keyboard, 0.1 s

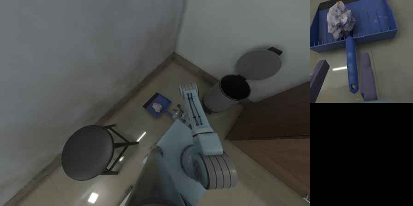R 183 971 302, -60 58 56, 68 -1 73, 52. Camera 1096, 0 93 36, 100 0 0

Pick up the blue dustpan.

> a1 f5 s1
